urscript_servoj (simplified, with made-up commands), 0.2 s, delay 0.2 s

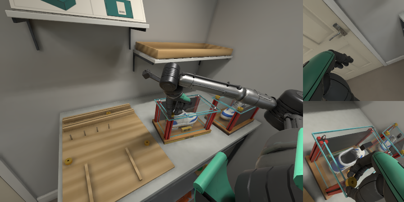R joints 126 92 -112 130 59 -111 110, 377 -434 174, 1 1 -100, 17 -98 -1, 15, tips 14 32 124, 24 61 124, 6 63 125, -10 43 56, -22 42 51. L joints 91 67 -39 116 80 -105 40, 444 286 371, 0 1 -100, -100 0 0, 96, tips 15 12 123, 21 -106 124, 4 -106 125, -13 -107 122, -28 -104 102. Torso joints 238. Base. Head -42 26. Camera 128 -61 492, 61 -60 -52, -66 -75 9
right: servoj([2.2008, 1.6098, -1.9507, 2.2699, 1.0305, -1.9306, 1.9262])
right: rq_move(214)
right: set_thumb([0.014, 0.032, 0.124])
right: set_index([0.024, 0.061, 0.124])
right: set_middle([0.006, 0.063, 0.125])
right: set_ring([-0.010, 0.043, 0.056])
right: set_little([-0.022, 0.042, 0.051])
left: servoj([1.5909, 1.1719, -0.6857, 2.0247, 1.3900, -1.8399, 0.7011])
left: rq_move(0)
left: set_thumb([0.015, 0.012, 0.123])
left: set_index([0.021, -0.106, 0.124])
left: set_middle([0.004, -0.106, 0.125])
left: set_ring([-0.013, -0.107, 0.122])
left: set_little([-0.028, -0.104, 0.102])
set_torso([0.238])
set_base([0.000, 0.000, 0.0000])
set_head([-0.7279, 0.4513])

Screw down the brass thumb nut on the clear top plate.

right: servoj([2.3259, 1.4964, -2.1072, 2.1832, 1.1347, -2.0315, 2.1899])
right: rq_move(254)
right: set_thumb([0.019, 0.056, 0.114])
right: set_index([0.022, 0.051, 0.121])
right: set_middle([0.006, 0.051, 0.120])
right: set_ring([-0.011, 0.043, 0.056])
left: servoj([1.5787, 1.1653, -0.6730, 2.0225, 1.3840, -1.8450, 0.6989])
set_base([0.000, 0.000, -0.0002])
